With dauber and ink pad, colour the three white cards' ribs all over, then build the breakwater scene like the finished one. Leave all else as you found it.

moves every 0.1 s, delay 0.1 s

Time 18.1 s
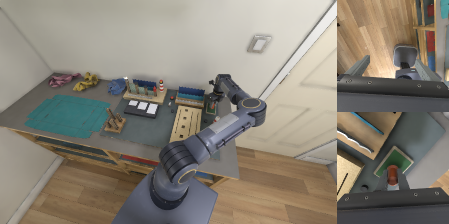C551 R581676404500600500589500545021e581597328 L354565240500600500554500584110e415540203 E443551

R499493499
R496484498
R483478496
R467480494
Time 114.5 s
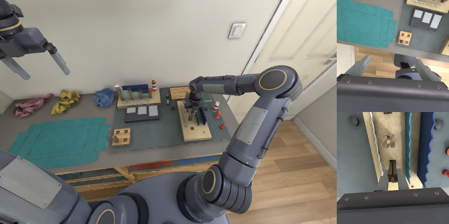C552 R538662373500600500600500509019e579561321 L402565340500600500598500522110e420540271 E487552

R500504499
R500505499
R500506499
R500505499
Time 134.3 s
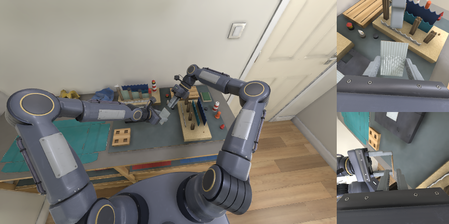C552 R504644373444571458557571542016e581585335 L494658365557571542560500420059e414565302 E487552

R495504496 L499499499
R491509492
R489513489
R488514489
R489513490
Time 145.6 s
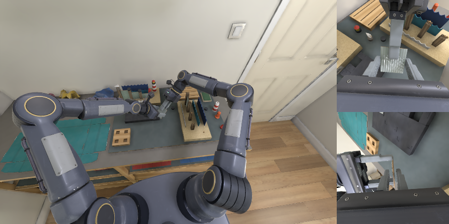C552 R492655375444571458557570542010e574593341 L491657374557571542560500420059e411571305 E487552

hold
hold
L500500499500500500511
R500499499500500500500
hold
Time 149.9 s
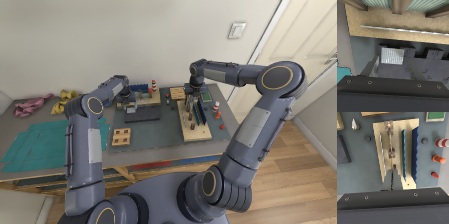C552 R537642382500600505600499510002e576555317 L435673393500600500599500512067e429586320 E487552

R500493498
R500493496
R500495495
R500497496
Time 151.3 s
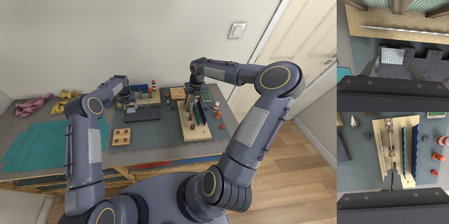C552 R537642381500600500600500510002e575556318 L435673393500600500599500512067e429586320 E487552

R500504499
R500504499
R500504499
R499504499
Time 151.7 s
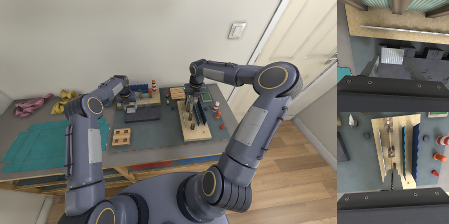C552 R537644381500600499600500510002e575557319 L435672393500600500599500512067e429586320 E487552

R499505499
R500505499
R500505499
R500504499
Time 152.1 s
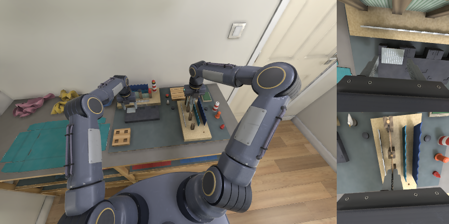C552 R537646381500600500600500510002e575558320 L435672393500600500599500512067e429586320 E487552

R500504499
R500504499
hold
hold
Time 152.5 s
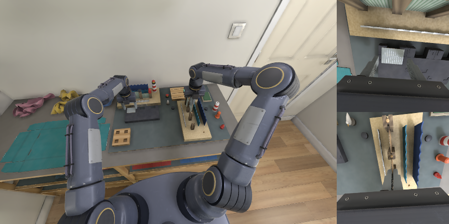C552 R537649381500600499600500510002e575558320 L435673393500600500599500512067e429586320 E487552

hold
R500509499 L499505499
R500519499 L499512499
R500528499 L499515499
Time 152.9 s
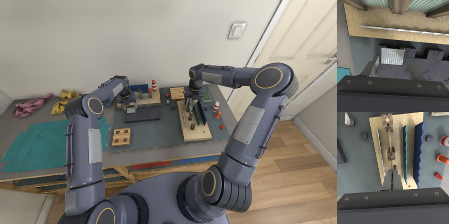C552 R537651382500600499600500510002e575559321 L435674393500600500599500512067e429586320 E487552

R499531499 L499513499
R499528499 L500507499
R500522499501500499510e500513511 L500502499500500500490
R500513499
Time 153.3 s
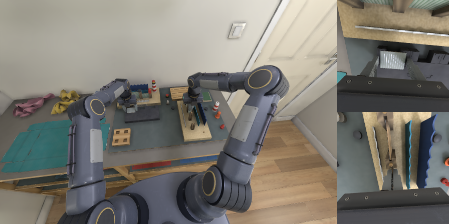C552 R537663382500600499600500510002e575564326 L435678393500600500599500512067e429589321 E487552

hold
hold
hold
L500501499500500500496
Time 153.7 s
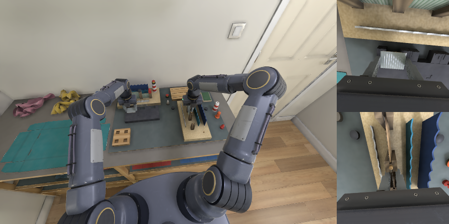C552 R537666382501600500600499510012e575566327 L435678393500600500599500512059e429590321 E487552

R499497499
R499489500
R499480499500500501500
R495473498499499502500
R489471496498497503504 L500499498
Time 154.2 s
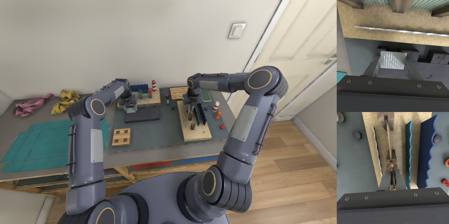C552 R537662382501600500600499510012e575564326 L435678393500600500599500512059e429590321 E487552

R477479492496492507500 L500491498
R466486488494487511500 L502482497502501499500
R459493485492485514500 L509475490507506498500
R455495485492484515500 L518476480511511497500
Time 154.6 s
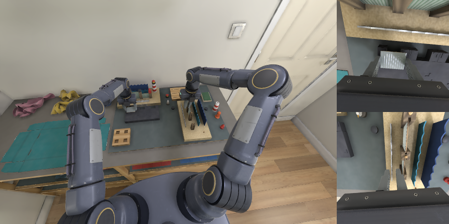C552 R528653379491599494597510520016e575562324 L435675393500600501599500512059e429587320 E487552

R455496484492484516500e499523518 L526480472516515496500
R456496485492484515500e498526519 L530485468518518494500
R457497485492484515500 L533487464520520494500
R455497484492484516500 L535488463521521494500
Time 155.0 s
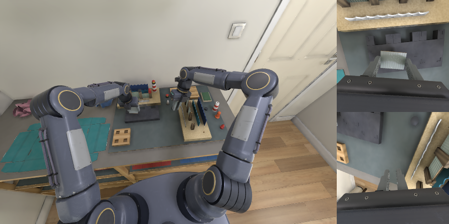C552 R509651373473594478585534539016e575571331 L445667383508597521599494490059e423566307 E487552

R454496483491484516500 L537487460522521493500
R455495483491484515500 L537487460521521493500
R459496485492485514500 L536487462520520494500
R464496486494486513500 L534487465519519494500
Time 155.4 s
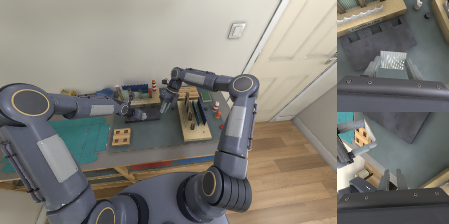C552 R491650367461582459564557551016e569582339 L460661368526585545591494459059e419554294 E487552

R473497489495489511500 L526490472515515495500
R481497492496493507500 L517493481510510497500
R490499496498497504500 L510496490505505498500
hold
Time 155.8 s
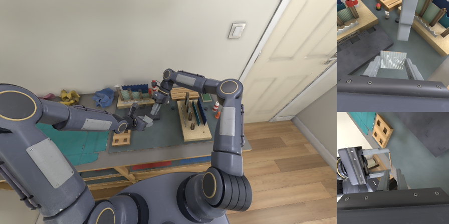C552 R478649362457572445546570555016e562590344 L471657356543572555579499439059e419550289 E487552

R500499499
R500499499500500500500
hold
hold
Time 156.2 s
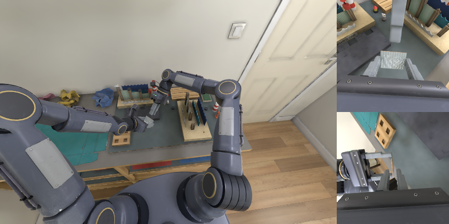C552 R477648362456571445544571555016e561591344 L472657355544571555579500438059e419550289 E487552

R498503496
R495507492
R493511488501500499500e500507502
R491514487e499507502
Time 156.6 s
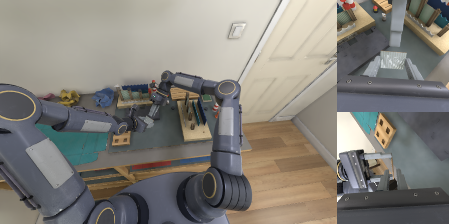C552 R476651360456571445544571555016e561591344 L472657355544571555579500438059e419550289 E487552

R491513488
R493510490500499500484
R496506493
R499502496
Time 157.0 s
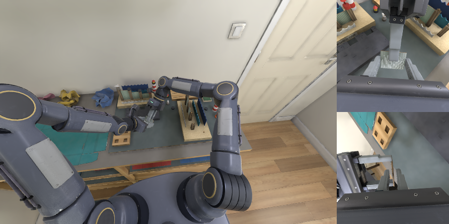C552 R473656356457571445544570556016e560593345 L472657355544571555579500438059e419550289 E487552

hold
R500499499
hold
L500500499500500500511
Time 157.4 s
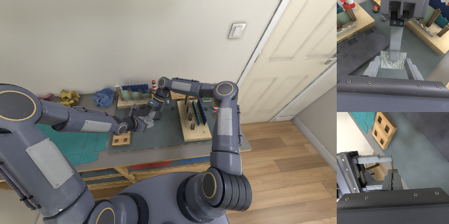C552 R473656355457571445544570556002e560593345 L472657355544571556579500438059e419550289 E487552

hold
hold
hold
L500499498
L497493494
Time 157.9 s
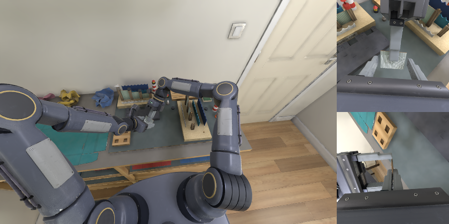C552 R472656355457571445544570556002e560594345 L472657355544571555579500438070e419550289 E487552

R501499499500501499500 L492486489500500500497
R507498500502503497500 L480482488497497501500
R515497501503505495500 L467482489493494502500
R529495503505510492500 L455486495489489503500
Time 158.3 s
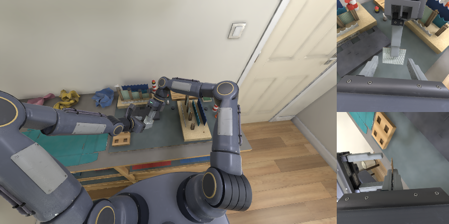C552 R473656355457573446546569556002e561592345 L468653352543572555580499439070e414548282 E487552

R541492504507514488500 L446491501485485505500
R549490505508516485500 L444494503482483505500
R552490505509517484500e523459470 L444493503482483505500
R553490505509518483500e520460467 L442493503482483505500
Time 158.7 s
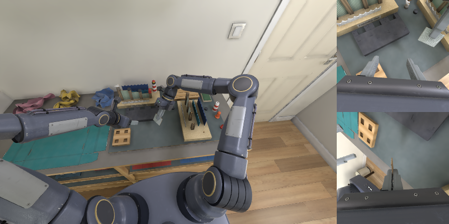C552 R489653358461583461566555551002e571578337 L447648352528584546590494457067e402549271 E487552

R554490505509518483500e515462466 L443493503482483505500
R554489505509518484500 L442494503481482505500
R552489505509517484500 L444494502482483506500
R555489505509517483500 L443493502482483506500
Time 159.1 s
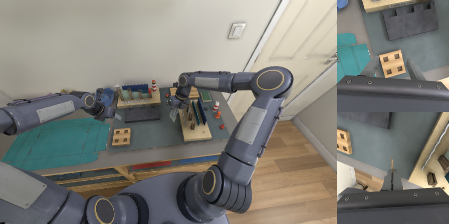C552 R511649360475595481588531537002e578562322 L423645354513595527598492483067e400550271 E487552

R552490504508517484500 L447493501483484505500e496515521
R546496504507515486500 L457494501486486505500e496515520
R537504503506512489500 L469496500490490504500
R523511501504507493500 L484497500494495502500
